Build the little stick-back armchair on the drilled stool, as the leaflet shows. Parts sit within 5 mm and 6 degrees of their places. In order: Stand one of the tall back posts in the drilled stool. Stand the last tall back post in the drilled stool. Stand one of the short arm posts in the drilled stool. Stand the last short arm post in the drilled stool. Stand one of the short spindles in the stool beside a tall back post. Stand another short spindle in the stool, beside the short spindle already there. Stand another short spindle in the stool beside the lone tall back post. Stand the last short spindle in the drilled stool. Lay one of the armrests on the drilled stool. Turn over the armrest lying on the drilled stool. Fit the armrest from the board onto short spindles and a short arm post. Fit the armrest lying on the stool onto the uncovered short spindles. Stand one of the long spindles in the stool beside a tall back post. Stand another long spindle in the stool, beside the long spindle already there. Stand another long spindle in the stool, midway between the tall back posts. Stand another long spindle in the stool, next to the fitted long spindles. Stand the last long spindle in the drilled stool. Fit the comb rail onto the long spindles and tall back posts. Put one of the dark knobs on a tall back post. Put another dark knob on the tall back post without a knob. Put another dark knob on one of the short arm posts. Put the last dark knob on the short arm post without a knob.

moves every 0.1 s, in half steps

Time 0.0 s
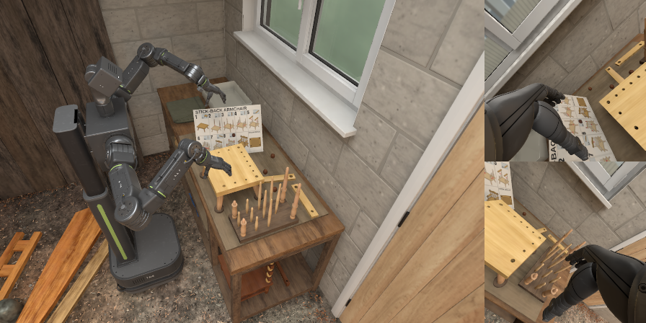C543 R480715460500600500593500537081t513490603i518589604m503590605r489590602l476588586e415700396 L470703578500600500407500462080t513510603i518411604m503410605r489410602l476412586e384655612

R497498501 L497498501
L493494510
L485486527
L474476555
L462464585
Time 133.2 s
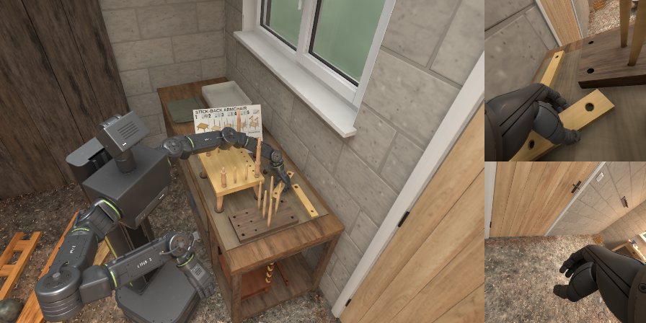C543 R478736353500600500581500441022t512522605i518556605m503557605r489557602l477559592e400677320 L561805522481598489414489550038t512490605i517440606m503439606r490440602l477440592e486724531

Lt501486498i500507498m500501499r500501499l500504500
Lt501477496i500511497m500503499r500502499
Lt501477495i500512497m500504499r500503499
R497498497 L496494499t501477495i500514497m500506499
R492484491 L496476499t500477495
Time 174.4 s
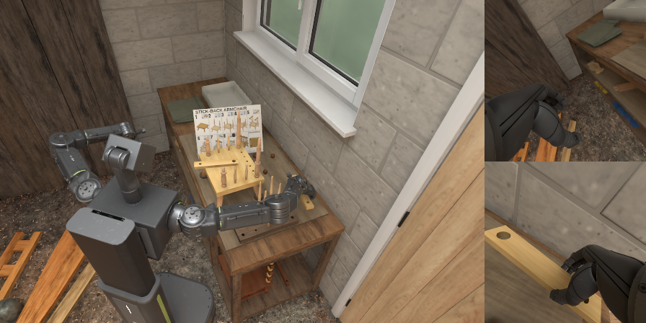C543 R587786498494598518594500535035t514513605i517561605m503560606r489559602l477557592e539716416 L360766562521598500547490412052t513493604i517428605m503428605r490428602l477426592e312704486

R431388520e504460474
R443410515t499523495l500499500e501468484
R456436511e500478494
R475466505e499486497
hold
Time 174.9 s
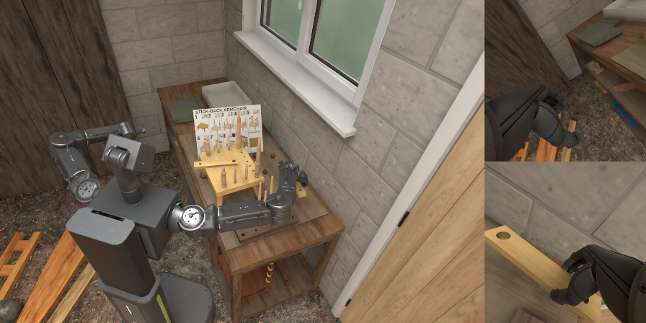C543 R576769501494598518594499535035t514513605i517561605m503560606r489559602l477557592e540710412 L360766562521598500547490412052t513493604i517428605m503428605r490428602l477426592e312704486

R496494499
hold
Rt498523494m501492497
hold
R499496497 L499496497
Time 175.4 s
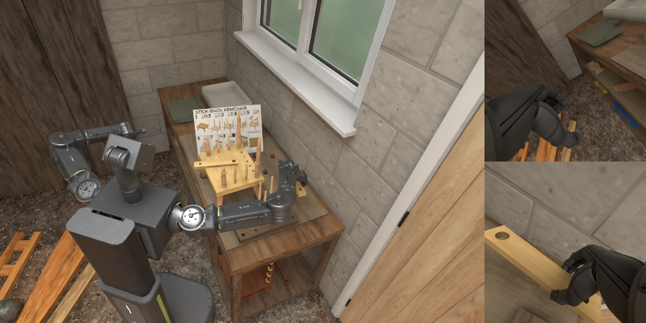C543 R576768501493598518594500535035t513513605i517560605m504560605r489559602l477558592e540710412 L360766562521598500547490412052t513493604i517428605m503428605r490428602l477426592e312704486

R499488497e499490504 L499488497e503490503
R499474497e499476504 L499474497e503476503
R499458497e499462504 L498460499e503462503
R499446497e499454502 L499448497e503454503
R499438497e499450502 L499438497e501448503
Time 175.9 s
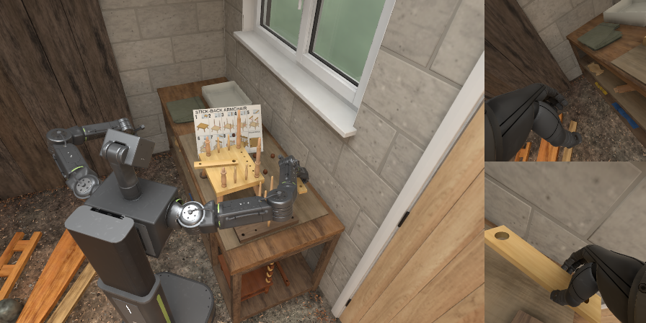C543 R576761501493598518594500535035t513513604i517560605m504560605r489559602l477558592e540704412 L360759562521598500547490412052t513493604i517428605m503428605r490428602l477426592e312699486

R498436499e499446502 L499438497e501446503
R498436499e499442504 L499438497e503442503
R499440497e499442504 L498444499e503444503
R499446497e499446504 L498446499e503446503
R499448497e499448504 L499448497e503448503
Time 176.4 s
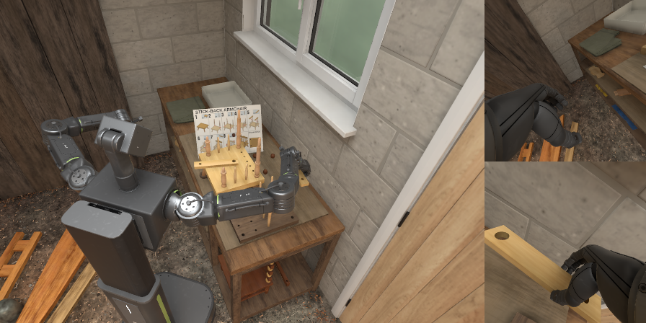C543 R576749501493598518594500535035t513513604i517560605m504560605r489559602l477558592e540693412 L360747562521598500547490412052t513493604i517428605m503428605r490428602l477426592e312687485

R499450497e499450504 L499450497e503450503
R499446497e499450504 L499448497e503450503
R499448497e499452504 L499450497e503452503
R499452497e499454504 L499452497e503452503
R499452497e499454504 L499454497e503454503
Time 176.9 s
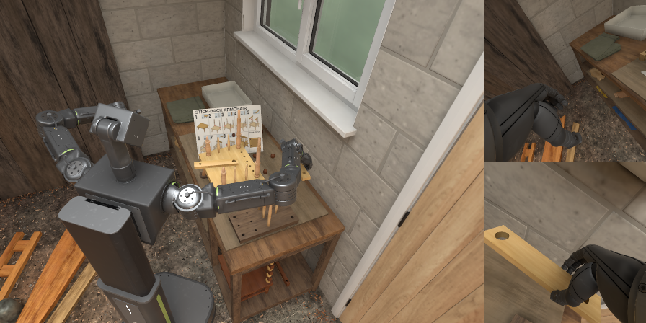C543 R576738501493598518594500535035t513513604i517560605m504560605r489559602l477558592e540682412 L360736562521598500547490412052t513493604i517428605m503428605r490428602l477426592e312676485

R498454499e499454504 L501456498e503454503
R498452499e499452504 L499454497e503454503
R499452497e499452504 L499452497e503454503
R499452497e499454504 L498452499e503454503
R497454497e499454504 L499454497e503454503
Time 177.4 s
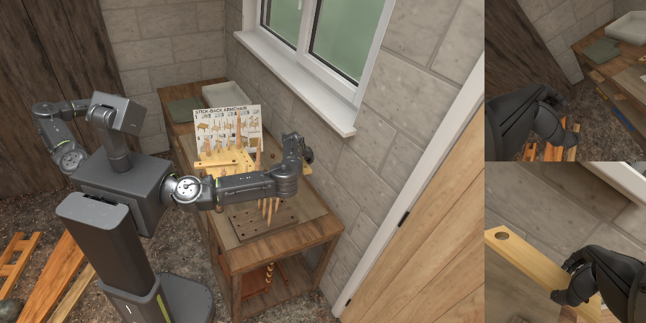C543 R576729501493598518594500535035t513513604i517560605m504560605r489559602l477558592e540672412 L360727562521598500547490412052t513493604i517428605m503428605r490428602l477426592e312667485

R499460497e501456504 L499460497e503456503
R499470497e500462506 L499470497e504462506
hold
hold
hold
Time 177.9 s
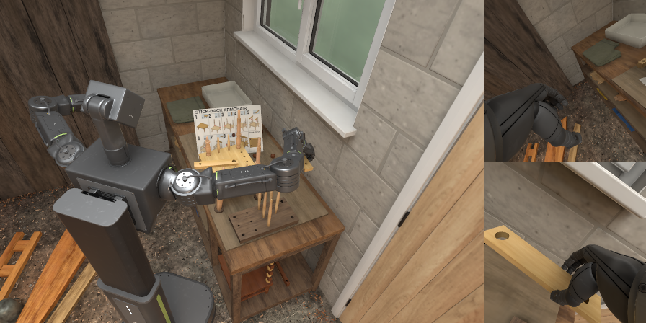C543 R576725501493598518594500535035t513513604i517560605m504560605r489559602l477558592e540666412 L361722562521598500547490412052t513493604i517428605m503428605r490428602l477426592e312660486

hold
hold
B501504496
B502509490
B503516483
Rt498523495i500490498r501498500 B504522478
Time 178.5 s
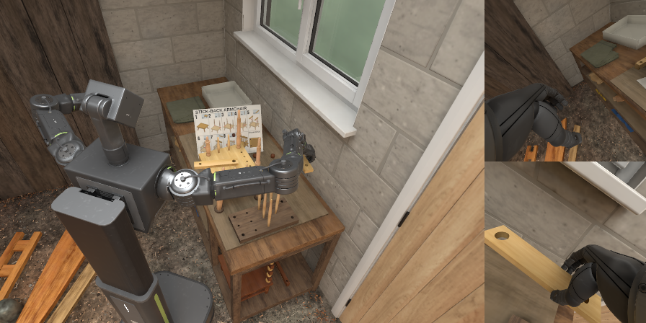C543 R576725498494598518595500533035t513513604i517560605m504560605r489559602l477558592e537666410 L362722565521598500544490411052t513493604i517428605m503428605r490428602l477426592e311660490

B506528472
B507532466
B509538460
B510543454
B511548449
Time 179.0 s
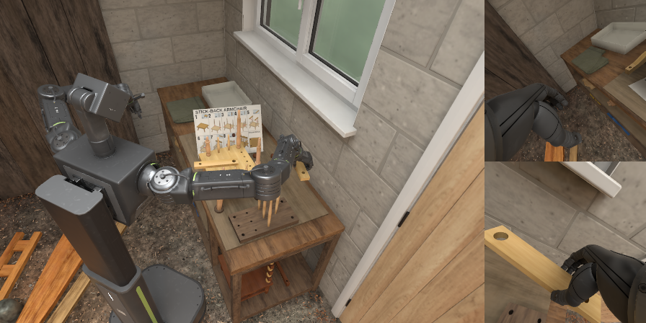C543 R572725485496598519598500520035t512513604i518560605m504560605r490560602l477558592e522666403 L369722579521598497532490406052t513493604i517428605m503428605r490428602l477426592e308660512

B512551445
B514556441
B515560436
B515563432
B516565430
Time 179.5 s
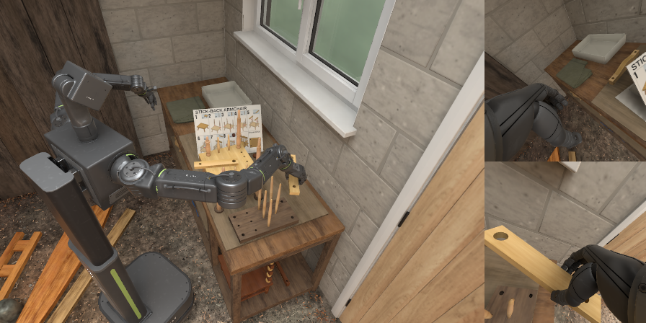C543 R561724464500598519600500498035t512513604i518560605m504560605r490560602l477558592e495666394 L384722601520598492511490401052t513493604i517428605m503428605r490428602l477426592e310660548

B517568428
B518570425
B519571423
B519572423
B519573423
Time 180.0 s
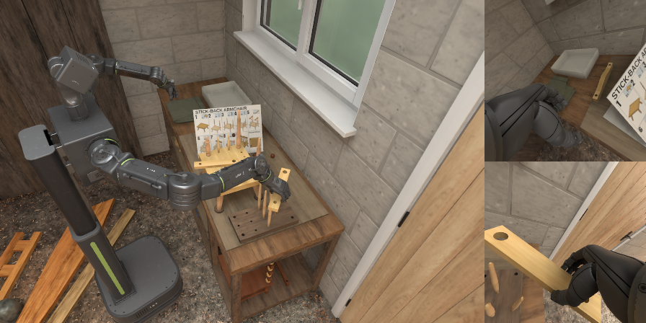C543 R542724442506598518596500471035t512513604i518560605m504560605r490560602l477558592e459666393 L409722622517598487483490402052t513493604i517428605m503428605r490428602l477426592e324660591

B519573422
B519573422
B518572424
B518570426
Rt500523495m500492497r500497499 B518567428
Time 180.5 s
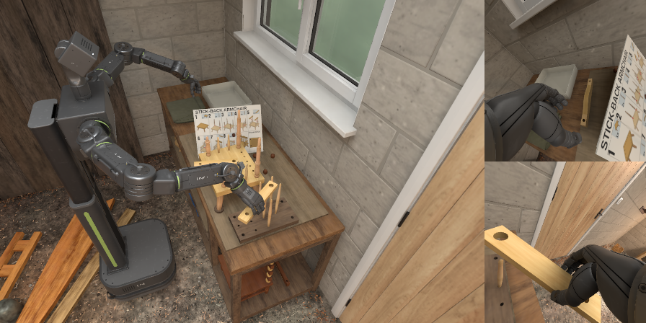C543 R517724426510598516584500445035t512513604i518560605m504560605r490560602l477558592e424666402 L439722636513598483457490410052t513493604i517428605m503428605r490428602l477426592e349660630

B517565430
B515563433
B514560436
B514556440
B513552445
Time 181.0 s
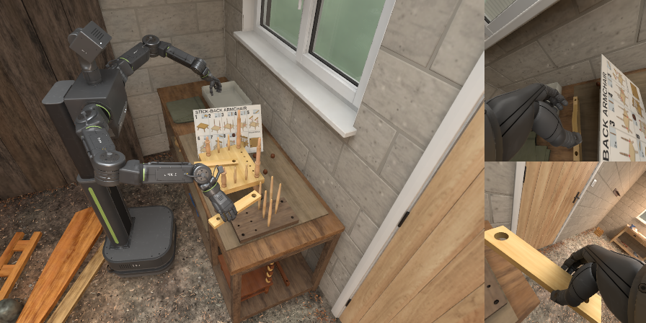C543 R495724418514598513570500428035t513513604i518560605m503560605r490559602l477558592e397666417 L465722640509598480438490422052t513493604i517428605m503428605r490428602l477426592e378660656

B511547450
B510542455
B508538460
B507533465
R496498499 B506527471
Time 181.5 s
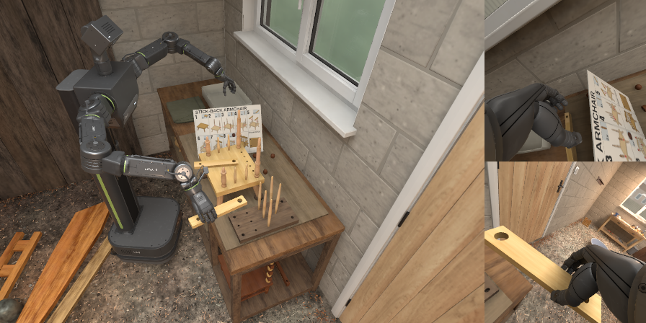C543 R476724416516598510555500417035t513513604i518560605m503560605r490559602l477558592e381666430 L487722639505598479425490435052t513493604i517428605m503428605r490428602l477426592e401660669

L496498499 B505521478
B503515484
B501509490
hold
hold
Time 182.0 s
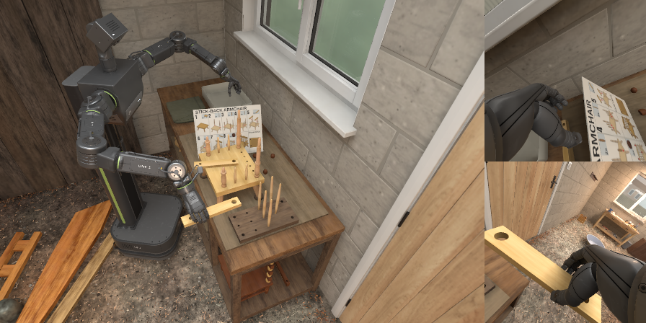C543 R471724416516598509551500414035t513513604i518560605m503560605r490559602l477558592e376666435 L493722639504598479422490439052t513493604i517428605m503428605r490428602l477426592e409660673

hold
hold
hold
hold
hold
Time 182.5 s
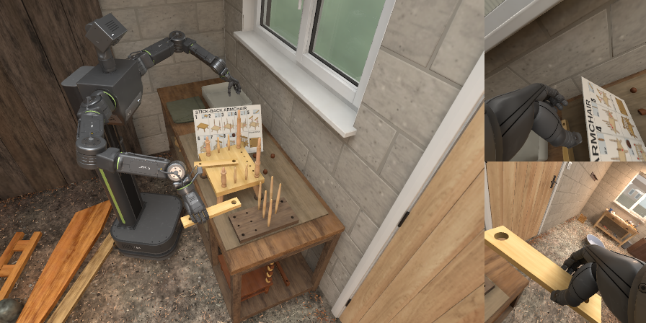C543 R471724415516598510551500414035t513513604i518560605m503560605r490559602l477558592e376666435 L493722638504598479422490439052t513493604i517428605m503428605r490428602l477426592e409660673

hold
hold
hold
hold
R504488520
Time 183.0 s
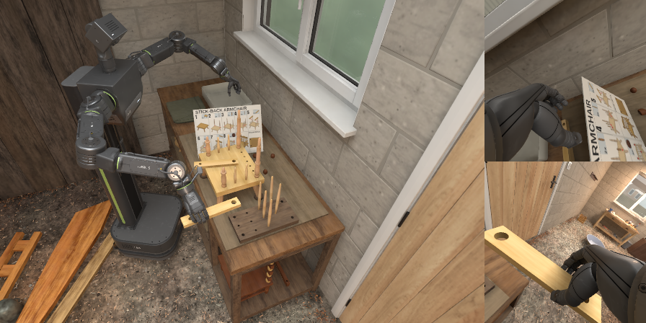C543 R470724415516598510551500414035t513513604i518560605m503560605r490559602l477558592e376666435 L493722638504598479422490439052t513493604i517428605m503428605r490428602l477426592e409660673

R509478543500502500500
R520464576500504500500
R528454601500504500500
R534446618500504500500
R536444625500506500500e557466531
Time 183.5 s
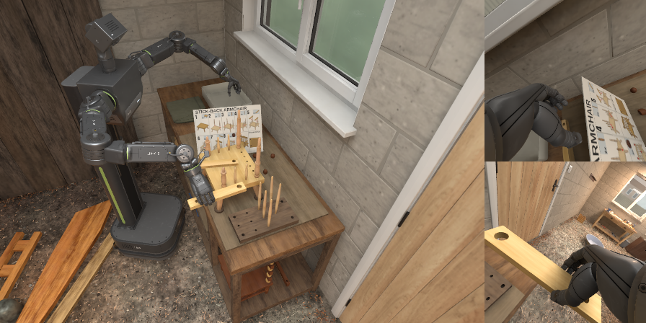C543 R476716433516598509549500413035t513513604i518560605m503560605r490559602l477558592e381663437 L493722638504598479422490439052t513493604i517428605m503428605r490428602l477426592e409660673

R536444625500506500500e564462537
R536444625500506500500e568458545
R536444625t501523495r500498500l499498499e571448554
R536446625500504500500e571434567
R537446627500506500500e571426579
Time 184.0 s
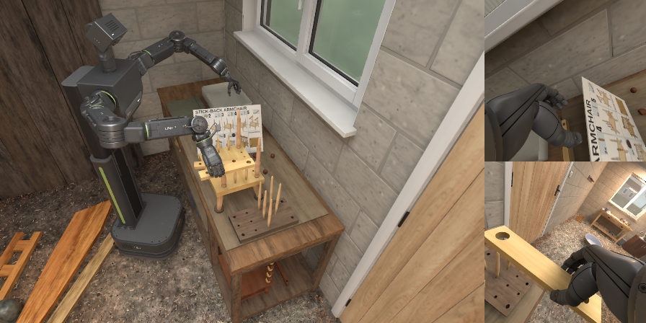C543 R484705460517598508545500411035t513513605i518560605m503560605r490559602l476557591e394653446 L493722638504598479422490439052t513493604i517428605m503428605r490428602l477426592e409660673

R537450627500506500500e572430590
R536456629500506500500e569436600
R536464629500506500500e566444607
R537476627501506498500e563458612
R535486620t499524495r500497499l501498500e557478604
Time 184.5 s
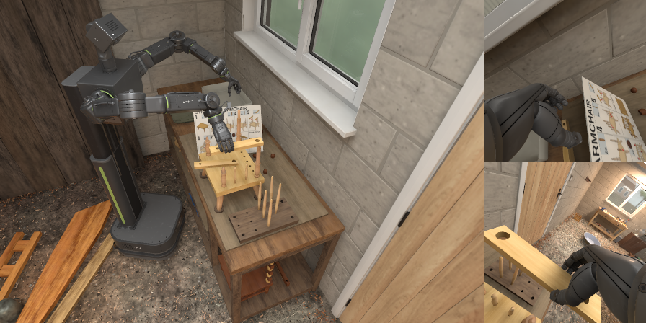C543 R493698487517598507541500409035t513513605i518560605m503559605r490559602l476557591e408639467 L493722638504598479422490439052t513493604i517428605m503428605r490428602l477426592e409660673

R525500592e544496579
R515508559502502501500
R506508527
hold
hold
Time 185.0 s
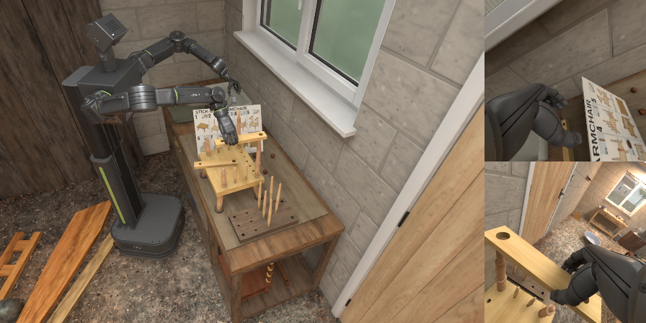C543 R496699498517598508539500408035t513513605i518560605m503559605r489559602l476557591e414639478 L493722638504598479422490439052t513493604i517428605m503428605r490428602l477426592e409660673

hold
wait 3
R497500497
R496500494t498523495m500492497r500498500l501499500
hold
hold
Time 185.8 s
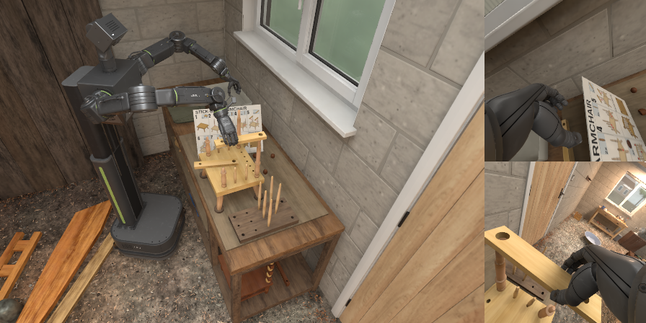C543 R496699497517598508540500408035t513513605i518560605m503560605r489559602l477557591e414639478 L493722638504598479422490439052t513493604i517428605m503428605r490428602l477426592e408660673

hold
R497504495501492498500
R497510495501486496500
R497524495501486496500
R497538497497492495500
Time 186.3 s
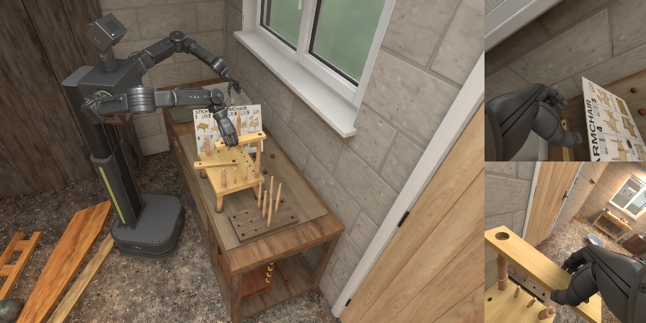C543 R496701497518598509545500411035t513513605i518560605m503560605r489559602l477557591e414640475 L493722639504598479422490439052t513493604i517428605m503428605r490428602l477426592e408660673

R495552503489496494500
R493558508482498492500
R493554510482500492500e521516528
R494544506487500494500
R496532499
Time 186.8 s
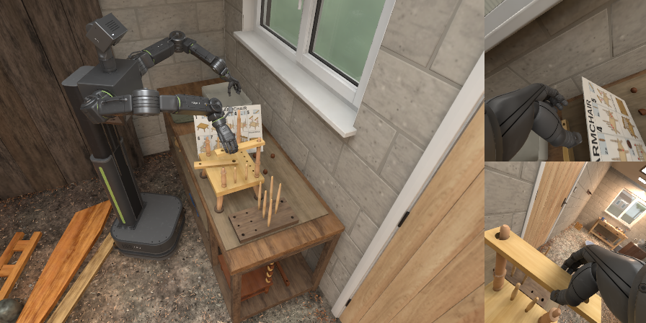C543 R496712498522598499546489412035t513513605i518560605m503560605r489559602l477557591e417643478 L493722639504598479422490439052t513493604i517428605m503428605r490428602l477426592e409660673

R498522493r501497499l499499500
R500514487502500501500
R502506486504500501500
R502506488511500504500
R501508492517500505500
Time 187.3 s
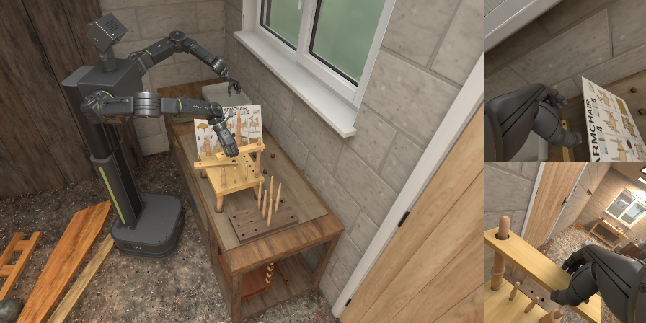C543 R496715496521598501546491412035t513513605i518560605m503559605r490559602l476557592e417645477 L493722638504598479422490439052t513493604i517428605m503428605r490428602l477426592e409660673

R497514495517500505500
R496518501513500504500
R496514501
R496508501
R496502499502500501500t498523495i500491498l501498500
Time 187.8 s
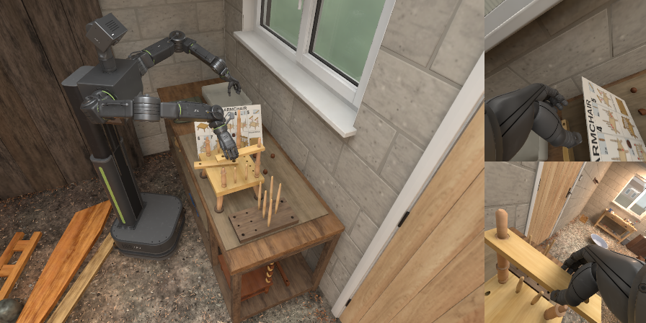C543 R496719497518598509546500411035t513513605i518560605m503559605r490559602l476557592e417648475 L493722638504598479422490439052t513493604i517428605m503428605r490428602l477426592e408660673

R496500499
hold
hold
R498514499499502502500
R497530501
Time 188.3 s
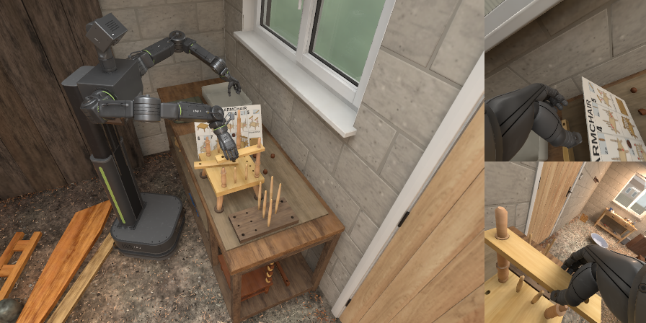C543 R496720497518598510546500411035t513513605i518560605m503560605r490559602l477557592e417648475 L493722638504598479422490439052t513493604i517428605m503428605r490428602l477426592e409660673

R497552501e516528516
R498564499e516542509
R496566499e514552502
R496556499
R496546499
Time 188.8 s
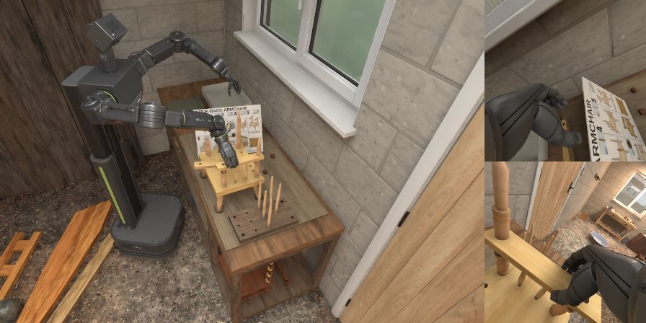C543 R496733497517598509545500411035t513513605i518560605m503559605r490559602l477557592e420656476 L493722638504598479422490439052t513493604i517428605m503428605r490428602l477426592e408660673

R496538499
R496536499
R496532499
R496522499
hold
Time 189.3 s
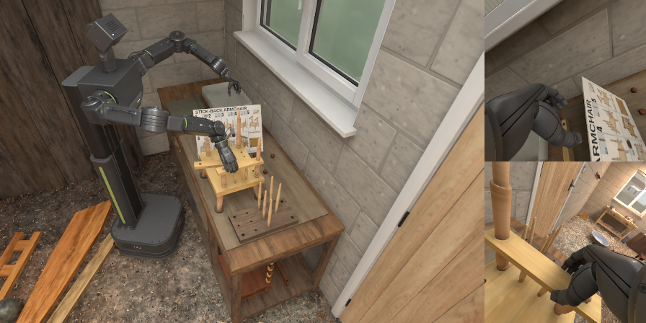C543 R496740497517598509545500411035t513513605i518560605m503559605r490559602l477557592e421661477 L493722639504598479422490439052t513493604i517428605m503428605r490428602l477426592e408660673

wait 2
R498502499t499512498i500495499m500496498r500499500l500499500
Rt499500500i500499500m500499500r500500501l499500500
Rt500499500i500501500m500501500r500501500l500501500
Rt500499500i500502500m500502500r500502500l500502500
Rt500499500i500503500m500503500r500503499l500503500
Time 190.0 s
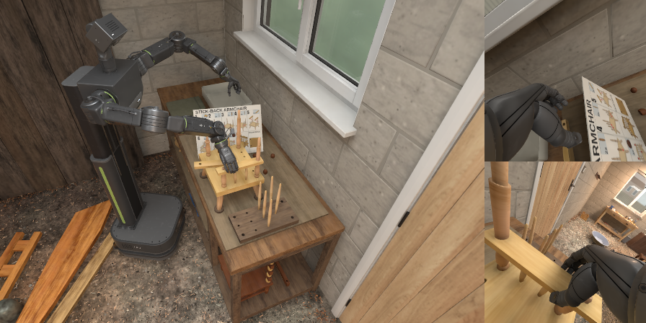C543 R496740497517598509545500411039t513510605i518562605m503561605r490560602l477558592e421662477 L493722639504598479422490439052t513493604i517428605m503428605r490428602l477426592e409660673

Rt500498500i500503500m500503500r500503500l500503500
Rt500496500i500507500m500507500r500508500l500510500
Rt500499500l501509500
R497498497i500504500
Rt500502500l500504500
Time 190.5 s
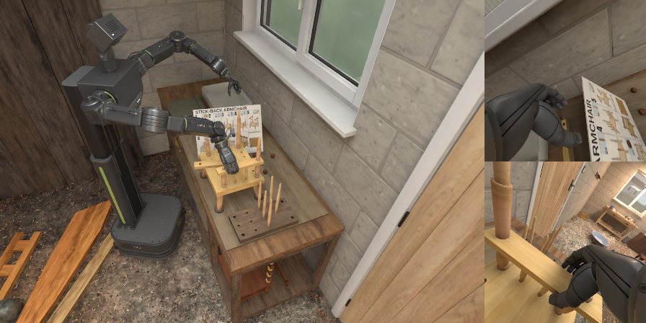C543 R496740497517598509545500411048t513508605i518569605m503568605r490569602l477569592e421662477 L493722639504598479422490439052t513493604i517428605m503428605r490428602l477426592e408660673

R496486499t500499500i500503500m500503501r500503500l500503500
R498466499
R500446515i500502500l500503500
R502434540e503468522
R505426569e511466544
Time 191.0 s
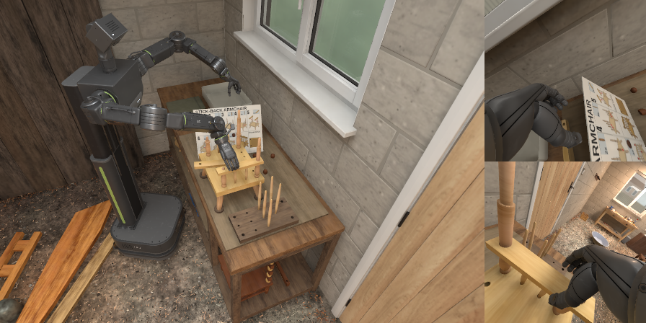C543 R497733499517598509545500411052t513507605i518572605m503571606r490571602l477574592e420658477 L493722638504598479422490439052t513493604i517428605m503428605r490428602l477426592e408660673

R507420590e517468560
R507428590e516474562
R504444573e513482552
R502464547e509492537
R500482521502500501500e506498521
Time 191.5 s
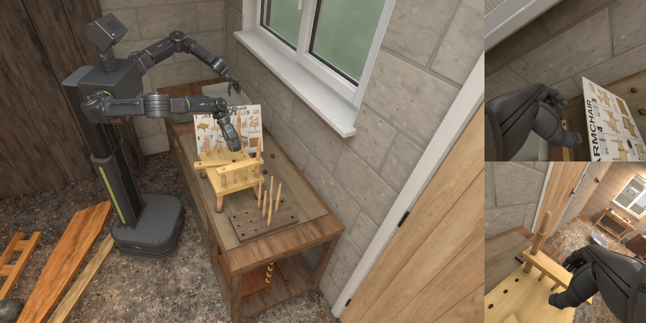C543 R498720515517598509545500411052t513507605i518572605m503571606r490571602l477574592e423652488 L493722639504598479422490439052t513493604i517428605m503428605r490428602l477426592e409660673

R498492506
hold
hold
hold
B500499501
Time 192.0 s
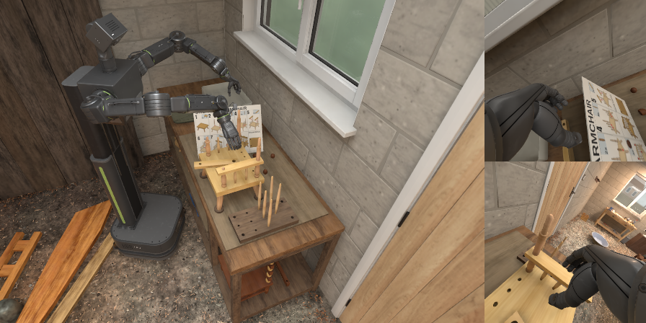C543 R498719517517598510545501411052t513507605i518572605m503571606r490571602l477574592e423652489 L493722638504598479422490439052t513493604i517428605m503428605r490428602l477426592e409660673

B503495508
B507487520
B512478535
B517470549
B522463560
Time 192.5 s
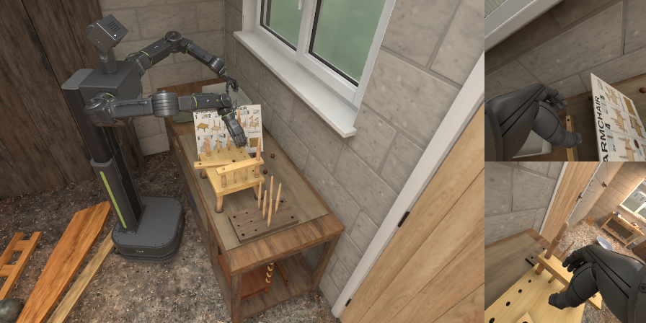C543 R505719524516598511553501415052t513507605i518572605m503571606r490571602l477574592e433652488 L488722644506598479428490432052t513493604i517428605m503428605r490428602l477426592e402660670

B526457568
B528454573
B528454575
R498498499 B528455574
B526458569
